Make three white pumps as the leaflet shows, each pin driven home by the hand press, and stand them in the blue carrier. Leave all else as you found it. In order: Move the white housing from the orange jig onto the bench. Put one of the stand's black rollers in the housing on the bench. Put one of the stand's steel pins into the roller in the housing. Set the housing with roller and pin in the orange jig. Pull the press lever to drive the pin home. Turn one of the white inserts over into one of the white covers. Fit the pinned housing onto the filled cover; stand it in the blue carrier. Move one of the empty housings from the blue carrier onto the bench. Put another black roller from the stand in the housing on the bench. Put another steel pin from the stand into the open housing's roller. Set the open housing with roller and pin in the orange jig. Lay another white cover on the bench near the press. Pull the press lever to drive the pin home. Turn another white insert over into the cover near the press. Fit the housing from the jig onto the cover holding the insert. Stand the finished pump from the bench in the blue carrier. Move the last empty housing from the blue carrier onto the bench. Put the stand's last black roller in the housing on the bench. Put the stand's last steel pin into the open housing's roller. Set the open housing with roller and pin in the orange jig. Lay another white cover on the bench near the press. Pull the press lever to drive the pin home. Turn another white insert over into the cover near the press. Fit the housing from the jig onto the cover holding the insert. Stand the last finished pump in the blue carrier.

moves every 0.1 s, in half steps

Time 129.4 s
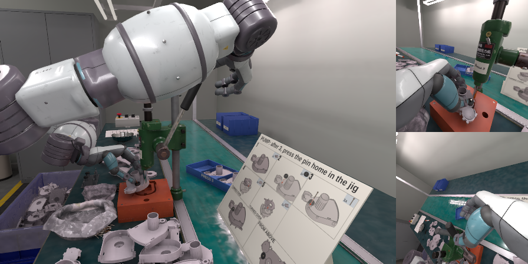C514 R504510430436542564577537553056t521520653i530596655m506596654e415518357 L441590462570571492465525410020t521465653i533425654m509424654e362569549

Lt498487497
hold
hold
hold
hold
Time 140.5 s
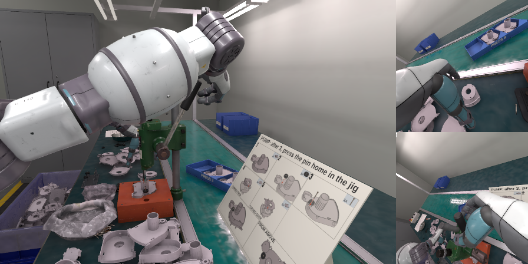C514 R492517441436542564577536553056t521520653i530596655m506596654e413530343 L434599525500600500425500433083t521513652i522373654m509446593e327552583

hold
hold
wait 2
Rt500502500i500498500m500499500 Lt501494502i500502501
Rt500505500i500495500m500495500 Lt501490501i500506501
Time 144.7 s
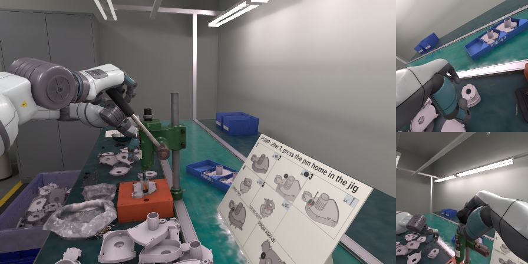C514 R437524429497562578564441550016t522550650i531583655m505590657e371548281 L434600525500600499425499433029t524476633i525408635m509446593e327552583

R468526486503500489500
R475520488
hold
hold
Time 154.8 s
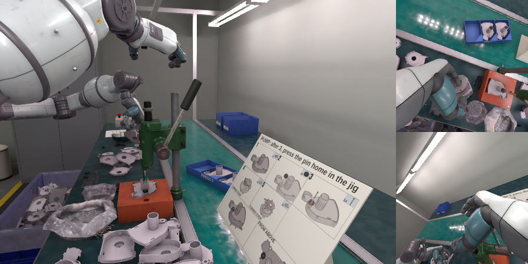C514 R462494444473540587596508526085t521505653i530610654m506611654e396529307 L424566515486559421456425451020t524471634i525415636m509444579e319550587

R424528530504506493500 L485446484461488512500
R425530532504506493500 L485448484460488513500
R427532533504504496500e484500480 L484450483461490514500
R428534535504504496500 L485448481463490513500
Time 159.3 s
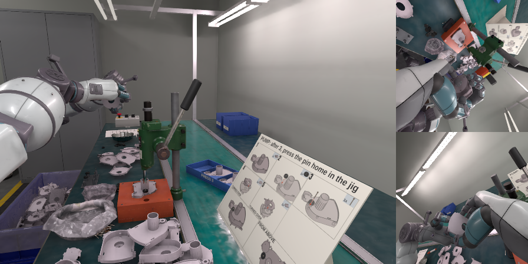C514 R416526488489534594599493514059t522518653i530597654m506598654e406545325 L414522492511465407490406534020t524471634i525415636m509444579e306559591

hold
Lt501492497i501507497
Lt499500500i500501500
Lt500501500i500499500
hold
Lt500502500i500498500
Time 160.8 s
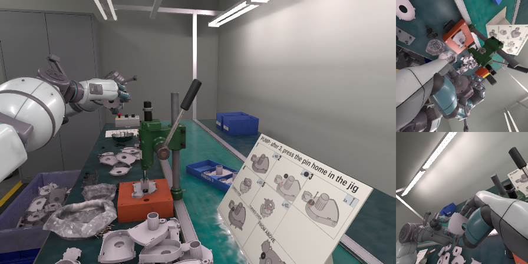C514 R416526487489534594599493514059t522518653i530597654m506597654e406545325 L413523495511465407490406534023t524472634i525411635m509446592e305560591

L492524568504498499500
L495520579511498495500t500500499
R499504496494502500500 L498516579520496492500
R497510491483502499500 L502506569530494491500
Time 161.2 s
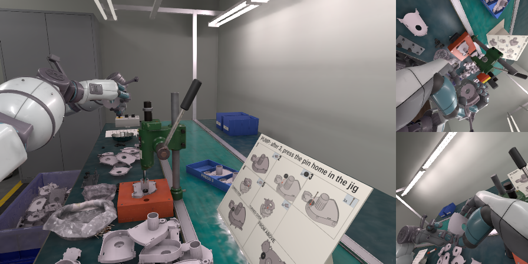C514 R416526487489534594599493514059t522518653i530597654m506597654e406544325 L412527508511470405487405529023t524472633i525411635m509446593e298558593

R496520496473504501500 L505496558536494488500
R493528510466506499500e516440532 L506490550539492486500
R491538525462506500500 L507490545539492486500e496460507
R489542535459506500500 L509488544537492487500
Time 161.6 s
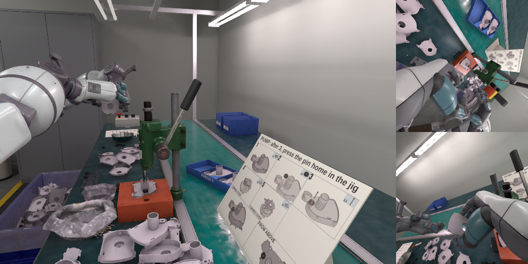C514 R415533488493553584599496511059t522518653i530597654m506597654e409534330 L413527520515495401477403502023t524472633i525411635m509446593e296552595

R489546541459506500500 L509484541537492487500
R487548545460506499500 L509488536539492488500
R487550548460506499500 L507486534540492487500
R487552551460506499500e519450605 L509486533539492486500
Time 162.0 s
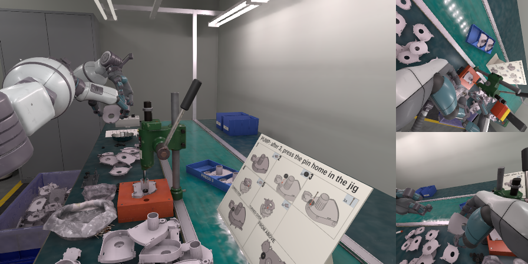C514 R413543496496574567600499508059t522518653i530597654m506597654e414525347 L415526528520519404469408475023t524472633i525411635m509446593e297545595

R487556553460506499500e515452609 L508486531537492487500
R488558555460506499500e511460614 L509488530537492487500
R487562556460506499500e506468620 L508488529537492487500
R487564556462506500500e499470624 L509488527537492487500
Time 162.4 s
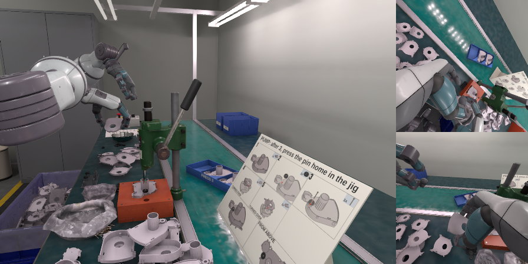C514 R411555506498589545600500504059t522518653i530597654m506597654e417517370 L417524535528540413462421452023t524472633i525411635m509446593e297540595

R485570558462506500500 L509490527537492487500
R488568560462506500500 L508488526539492486500
R487578559460506499500 L506494524537492487500
R488584558462506497500e478502628 L509494524536492486500
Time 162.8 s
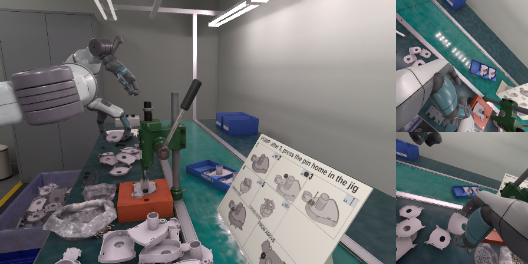C514 R409570516499598520600502500059t522518653i530597654m506597654e415515395 L419523541536558427459440431023t524472633i525411635m509446593e297537595

R489584549468504498500t499512499m501496500e475508614 L509494524536492486500
R493574537473504498500e477512590 L508498523539492486500
R495552521483502499500 L508500520537492487500
R497524508 L508502520537492487500
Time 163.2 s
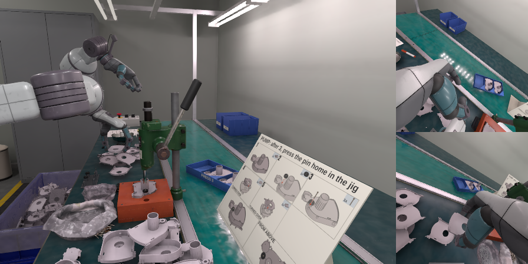C514 R407585523499600500600501497059t520518653i530597654m507598655e411517414 L422523547546571446458464417023t524472633i525411635m509446593e297535595

L508510520537492487500
Rt502512499i499492500 L508514520539492486500
L507520519534492487500
L505528517530494488500
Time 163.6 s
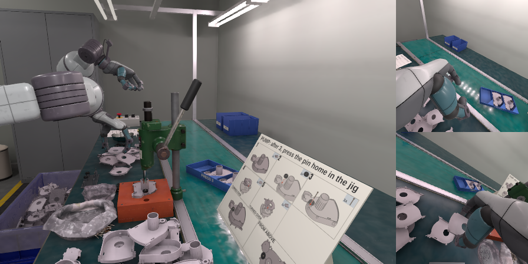C514 R407586523500600500600501497059t521518653i530597655m507597655e411518414 L424526552555577468461490409023t524472633i525411635m509446593e295536596

L504524513520496492500
L503514506510498496500
R500500500
hold
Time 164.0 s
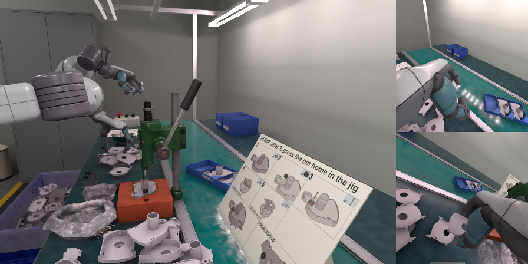C514 R407586523500600500600501497059t521517653i530597655m507597655e411518414 L424529554558578476462500407023t524472633i525411635m509446593e294537596

hold
hold
Lt501502505i500496507m500500505
Lt500513515i501483516m498494527
Lt500528519i502469517m498473549
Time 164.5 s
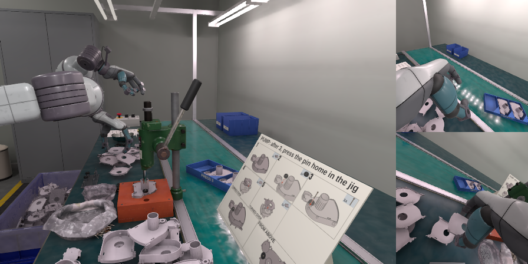C514 R407586523499600500600501497059t521517653i530597655m507597655e411518414 L424529554558578476462500407040t524481645i525398649m507444613e294537596

Lt499534512i507469509m501434551
Lt498526503i505484502m503438530
Lt498513499i505495500m501456508
Lt498505499i503496499m501481500
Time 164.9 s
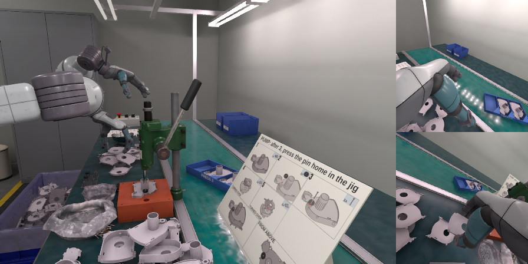C514 R407586523499600500600501497059t521517653i530597655m507597655e411518414 L424529554558578476462500407118t522512652i532373654m509375654e294537596

Lt499502500i502497500m500492500
hold
hold
hold
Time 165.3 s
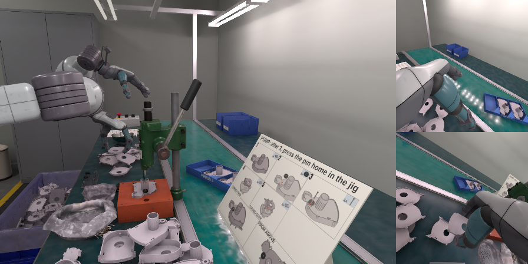C514 R407586523499600500600501497059t521517653i530597655m507597655e411518414 L424529554558578476462500407119t521514652i533370654m509370654e294537596

R501524510500502500500 Lt500494501i500501500m500502500
R502550520499504499500 Lt500491501i500504501m500505500
R501572527499506499500t502512499i500492499e493540534 Lt500489501i500507500m500508500
R502570528501504499500e495556530 Lt500490500i501506499m500510500e500494500
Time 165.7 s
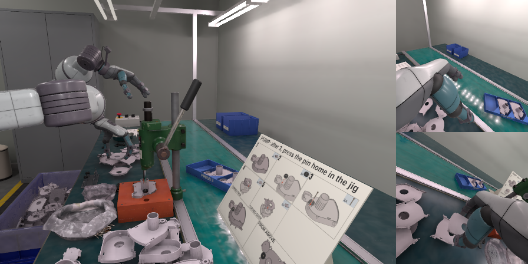C514 R407596527500600500600500494059t521517653i530597655m507597655e410523419 L424529554558578476462500407104t522503653i533379656m509377654e294537596

R499562520501504499500e499574517 Lt500490500i501507499m500511500
R501548510e501580507 Li500507499m500511500
R500536503e501572501 Lt500494500i500509500m500511500
R501532501e502552496 Lt500495500i500505500m500505500
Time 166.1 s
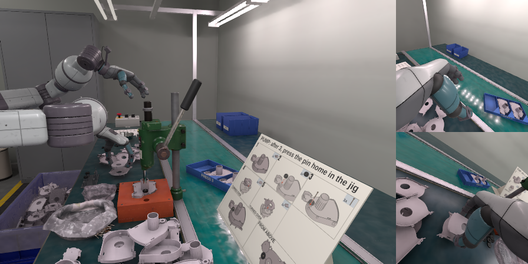C514 R407605529500600500600500493059t522517653i530597655m507597655e410537421 L424529554558578476462500407082t522493653i534389655m509391654e294536596

R500526500 Li500505500m500504500
R501518501 Lt500496500i500502500m500501500
R497512500 Lt500489500i500505500m500505500
Lt500499500i500501500m500501500
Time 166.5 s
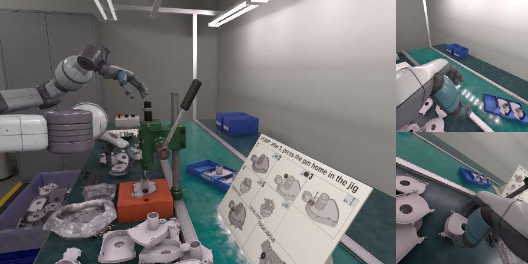C514 R407609529501600500600499493059t522517653i530597655m507597655e410542421 L424529554558578476462500407070t522485653i534394655m509395654e294536596

R500500500 Lt500503500
hold
Lt500503500m500499500
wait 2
Rt501506500i500496500m500498500 Lt500496500i500504500m500504500
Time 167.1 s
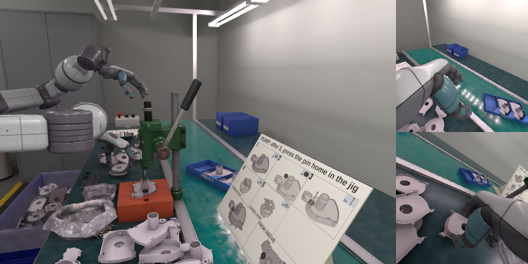C514 R407609529501600500600499493059t522517653i530597655m507597655e410542421 L424529554558578476462500407076t521490653i534393655m509394654e294536596

Rt500501500i500499500m500499500 Lt500492500i500507500m500507500
Rt500499500i500501500m500501500 Lt500489500i500510500m500510500
Lt500496500i500505500m500505500
Rt500499500i500501500m500502500 Lt500497500i500505500m500505500
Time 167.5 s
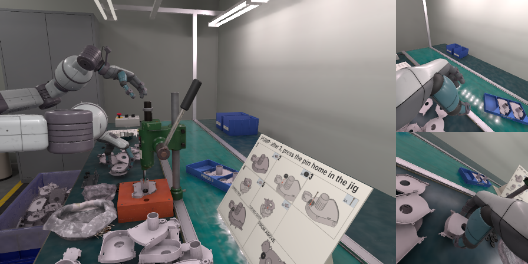C514 R407609529501600500600499493062t522515653i530598655m507598655e410542421 L424529554558578476462500407058t522481653i534402655m509403654e294536596

Ri500501500 Lt500497500
Rt500495500i500506500m500505500 Lt500499500i500501500m500501500
Rm500505500 Lt500492499i500505499m500504499
Rt500497500 Lt500499500i500501500m500501500
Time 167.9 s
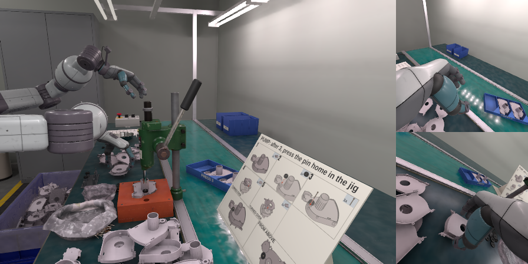C514 R407609529501600500600499493071t522512653i530603655m507603655e410542421 L424529554558578476462500407052t522478653i534406654m509406654e294536596

Rt499500500 Lt500493500i500504500m500504500
R500488500t500501500m499501500 Lt500502501i500499501m500499501
R499466499 Lt500503500i500499500
R500438494501500499500e505464490 Li500498500
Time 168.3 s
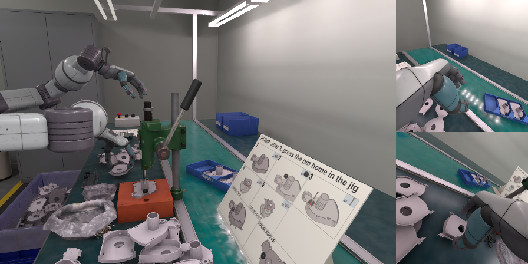C514 R407605529501600500600499493072t521512653i530604655m506604655e410541421 L424529554558578476462500407050t521477653i534407655m509407655e294536596

R503416486504498493500e508448482 Lm500499500
R508402471507496487500e514440459 L499500499
R510400449509494483500e519440438
R513400435512492481500e519440424
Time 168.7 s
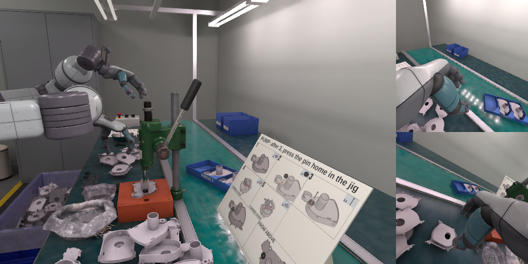C514 R409585522510599506599490496072t522512653i530604655m506604655e412530414 L424529554558578476462500407052t521479653i534406655m509406655e294536596

R515404431512492481500e518440414
R515406428510492482500e514444413
R515408428510492485500e511450407
R518408428510490485500e507452403
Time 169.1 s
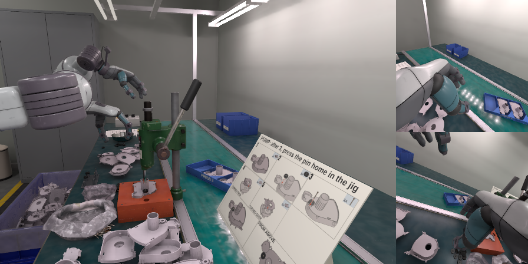C514 R412566509522596515598478501072t522512653i530604655m506604655e415518396 L424529554558578476462500407052t521479653i534406655m509406655e294536596

R522406427510490485500e503456398
R525408427509490486500e499460397
R528408427510490488500e495464389
R532410429510488490500e489470386 L503510486
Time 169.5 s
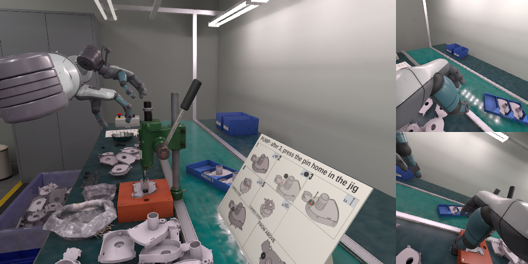C514 R418547494530592524595468506072t522512653i530604655m506605655e415510375 L424529554558578476462500407052t521479653i534406655m509406655e293536596

R535412429510488490500e487480381 L507528458
R539412430510486493500e481486383 L511546430
R545412431510486493500e475488386 L514554413
R549412432510486496500e474498385 L513558406
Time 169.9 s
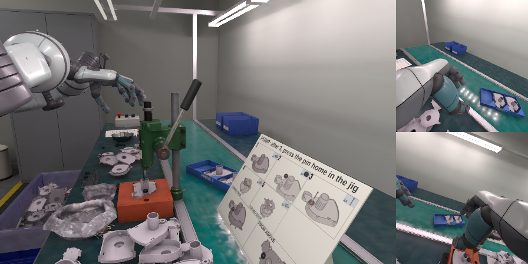C514 R425532483531589532592463512072t522512653i530604655m506605655e412506351 L426536542558577476462500407052t521479653i534406655m509406655e300538595

R553416434510486499500e472508394 L512562401
R561418437510484502500e469510400 L512558401
R568422438511484503500e469514408 L512560401
R574422439511484506500e470514421 L513558403
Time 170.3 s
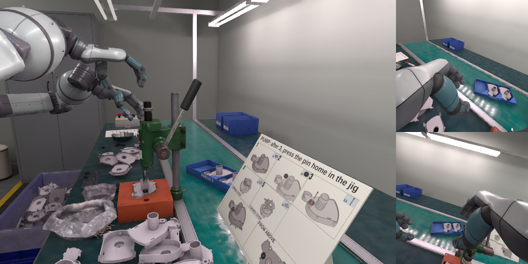C514 R438513469526587542591463520072t522512653i530604655m506605655e406508331 L428550520559577476462500407052t521479653i534406655m509406655e313543590

R580428442511484509500e474516434 L513558403
R587434443511482514500e478514447 L513562403
R594440448511482517500 L513562403
R601448449511482520500 L514562404e578530451
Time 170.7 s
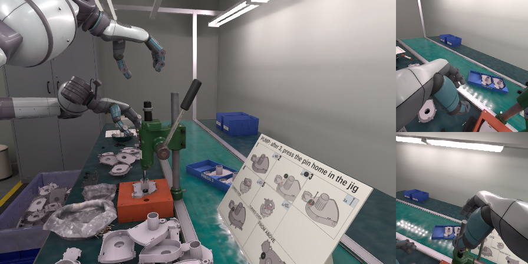C514 R454500458512586550591471529072t522512653i530604655m506605655e401510321 L431562501558578476462500407052t521479653i534406655m509406655e328549583

R605458451512484524500 L516564406e577532447
R610466451512484527500 L518564409e575532443
R615476453513484532500 L520566410e571536441
R616490454513486534500 L521568412e568542436
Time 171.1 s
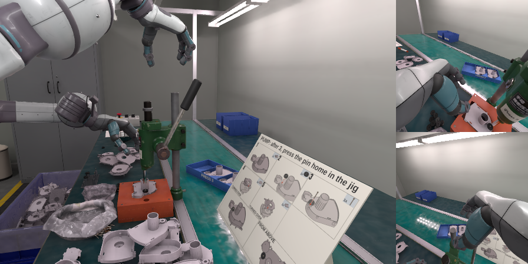C514 R473494449491582556592485537072t522512653i530604655m506605655e404513324 L434573485558578476462500407052t521479653i534406655m509406655e344555572

R613500454512488536500 L527570415e564542434
R606512452512488536500 L528568424e554538438
R601520452510490537500 L526560440e540532452
R592528449512492539500 L520542462e525522465
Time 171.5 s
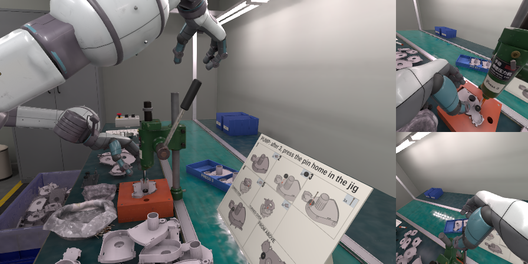C514 R495495438463570561589508546072t522512653i530604655m506605655e410515337 L440587468558578476462500407052t521479653i534406655m509406655e355563560

R581538452510494540500 L509520483
R564546451510494540500
R547552456509494538500
R521556470509496536500
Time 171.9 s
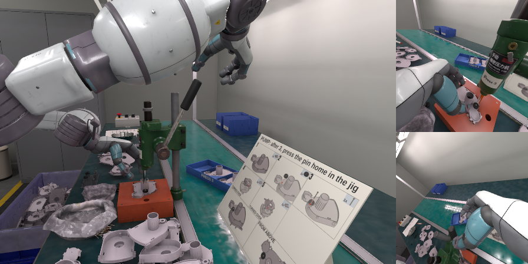C514 R506504429443552564581527551072t522512653i530604655m506605655e414514354 L440589467558578476462500407052t521479653i534406655m509406655e356565558

R495552491506498533500
R481540504502498523500
hold
L500500500500498500500
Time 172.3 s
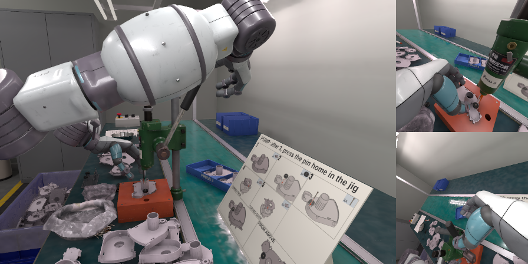C514 R504510429436542564577536553072t522512653i530604655m506605655e415519355 L440589467558578476462500407052t521479653i534406655m509406655e356565558

R499498501500500500500
L500500500
L503502500t500498500i500502500m500502500
L511514495t500495500i500505500m500505500
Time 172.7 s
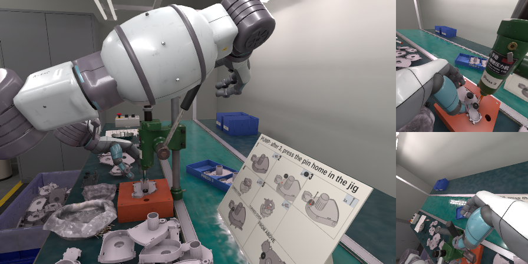C514 R503510430436542564577536553072t522512653i530604655m506605655e415519356 L441589467558578477463500407050t522478653i534407655m509407655e356565557

L522528491500498500500t500495500i500505500m500505500
L524534491500496500500t500498500i500501500m500501500
L523530492t500491499i500504500m500504499e509514483
L520528492t500498500i500501500m500501500e507508487
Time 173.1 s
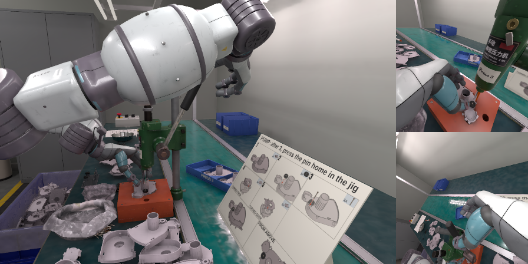C514 R503510430436542564577536553072t522512653i530604655m506605655e415519356 L445595466559578478465499406041t522472653i534411655m509411654e358568554

L517524492t500495499i500504499m500504499e506506489
R500500500 L511516495t500503500i500499500m500499500
hold
Lt500503501
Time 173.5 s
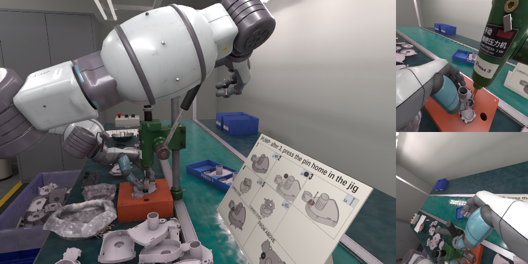C514 R503510429436542564577536553072t522512653i530604655m506605655e415519356 L447598465559578478465500406040t521473653i534412655m509412654e359569553

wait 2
Lt500497500i500503500m500503500
Lt500493500i500507500m500506500
Lt500491500i500510500m500509500
Lt500489500i500511500m500510500
